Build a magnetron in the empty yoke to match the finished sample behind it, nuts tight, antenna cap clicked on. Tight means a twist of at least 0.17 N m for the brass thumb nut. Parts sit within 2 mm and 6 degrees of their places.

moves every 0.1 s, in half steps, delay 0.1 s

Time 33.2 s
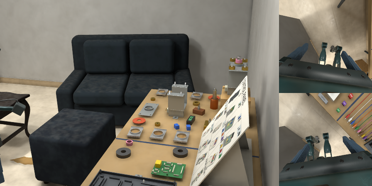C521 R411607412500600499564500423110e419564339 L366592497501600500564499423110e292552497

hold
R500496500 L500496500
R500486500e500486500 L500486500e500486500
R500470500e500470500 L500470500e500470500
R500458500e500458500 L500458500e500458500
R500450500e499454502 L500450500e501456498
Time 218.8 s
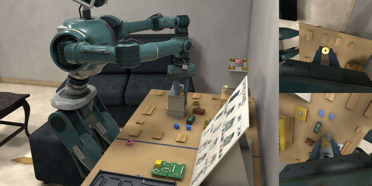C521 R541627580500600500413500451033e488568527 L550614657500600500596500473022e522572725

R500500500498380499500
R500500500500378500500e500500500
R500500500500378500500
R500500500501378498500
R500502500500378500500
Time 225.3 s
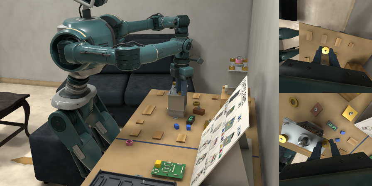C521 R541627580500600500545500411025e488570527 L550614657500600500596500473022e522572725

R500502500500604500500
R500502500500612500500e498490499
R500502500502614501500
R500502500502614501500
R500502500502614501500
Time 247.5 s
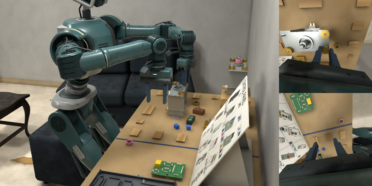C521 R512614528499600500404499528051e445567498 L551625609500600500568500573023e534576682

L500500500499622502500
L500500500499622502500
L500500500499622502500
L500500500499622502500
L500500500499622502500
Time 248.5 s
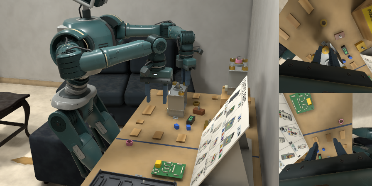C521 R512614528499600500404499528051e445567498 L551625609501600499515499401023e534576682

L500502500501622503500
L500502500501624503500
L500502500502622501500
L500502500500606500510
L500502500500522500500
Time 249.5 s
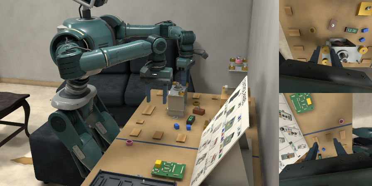C521 R512614528499600500404499528051e445567498 L551625609500600500473500404033e534576682

L500500500500378500500
L500500500501378498500
L500500500501378498500
L500500500501380498500
L500500500501378498500
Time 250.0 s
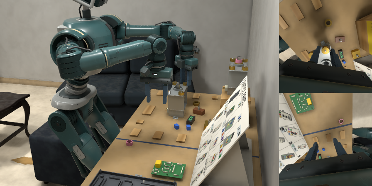C521 R512614528499600500404499528051e445567498 L551625609500600500575500434033e534576682

L500502500501378498500
L500500500499378497500
L500500500499378497500
L500500500500378500500
L500500500500378500500
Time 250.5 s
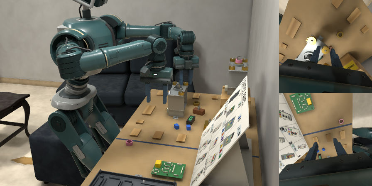C521 R512614528499600500404499528051e445567498 L551625609500600500592500539033e534577682

L500500500501378498500
L500500500501376498500
L500500500501378498500e500496500
L500500500500380500500
L500500500500378500500
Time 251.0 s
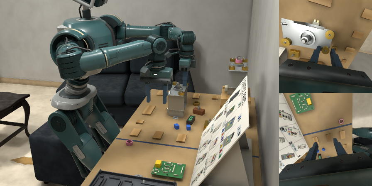C521 R512614528499600500404499528051e445567498 L551625609500600500505500600033e534577682

L500500500501376498500
L500500500501378498500
L500500500501380498500
L500500500500378500500
L500500500500386500500
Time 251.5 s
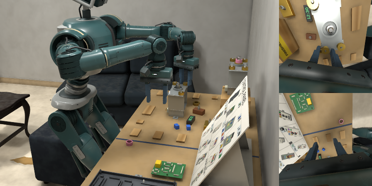C521 R512614528499600500404499528051e445567498 L551625609500600500412500548033e534578682

L500500500500426500500
hold
L500500500500496500500
hold
L500500500500508500479
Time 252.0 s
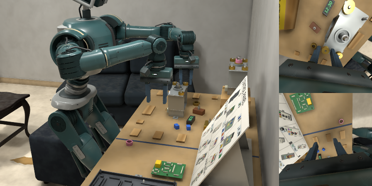C521 R512614528499600500404499528051e445567498 L551625609500600500400500506033e534578682

L500500500500546500500
L500500500500588500500
L500500500500610500500
L500500500500614500500
L500500500499614502500
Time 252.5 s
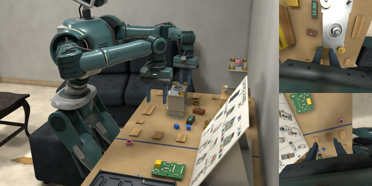C521 R512614528499600500404499528051e445567498 L551625609500600500423500564024e534578682

L500500500499614502500
L500500500499614502500
L500500500502614501500
L500500500502612501500
L500500500499612502500
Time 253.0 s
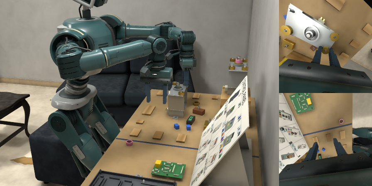C521 R512614528499600500404499528051e445567498 L551625609500600500507500600024e534577682

L500500500499612502500
L500500500500614500500
L500500500500614500500
L500500500499614502500
L500500500499612502500
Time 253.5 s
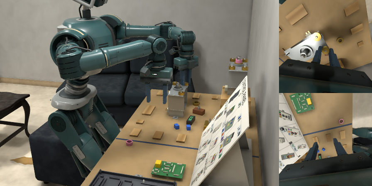C521 R512614528499600500404499528051e445567498 L551625609500600500594500535024e534576682

L500502500499614502500
L500502500501614503500
L500502500501612503500
L500502500501612503500
L500502500501614503500
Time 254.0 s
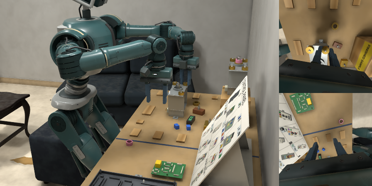C521 R512614528499600500404499528051e445567498 L551625609501600500584499445024e534576682

L500502500501614503500
L500502500501614503500
L500502500501614503500
L500502500501614503500
L500502500501612503500
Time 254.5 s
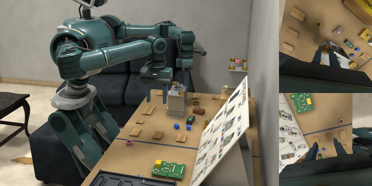C521 R512614528499600500404499528051e445567498 L551625609501600499484499401024e534576682

L500502500501612503500
L500502500502614501500
L500502500500598500510
L500502500500518500500
L500500500500430500500
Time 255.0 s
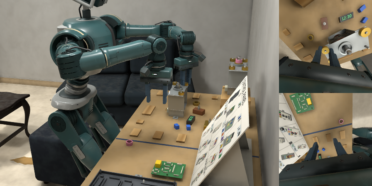C521 R512614528499600500404499528051e445567498 L551625609500600500412500453032e534576682

L500498500501386498500
L500500500501378498500
L500500500501378498500
L500500500500378500500
L500500500500378500500
